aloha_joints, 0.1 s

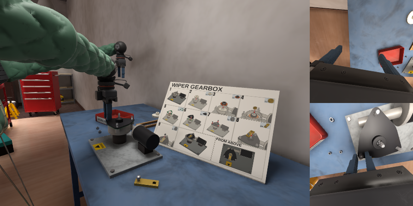R joints 114 58 -111 126 -81 82 -125, 619 -250 976, 0 0 -100, 17 -99 0, 22. L joints 106 48 -91 95 102 -100 48, 809 275 1124, 0 0 -100, 0 -100 0, 110. Torso joints 583. Camera 518 -903 1183, 44 87 -22, 90 -44 3
[1.855, 0.833, -1.580, 1.662, 1.775, -1.748, 0.846, 1.00, 1.988, 1.011, -1.935, 2.197, -1.409, 1.439, -2.176, 0.20, 0.583]

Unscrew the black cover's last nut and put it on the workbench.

[1.854, 0.834, -1.581, 1.663, 1.775, -1.747, 0.846, 1.00, 2.005, 1.007, -1.956, 2.195, -1.401, 1.429, -1.709, 0.20, 0.583]
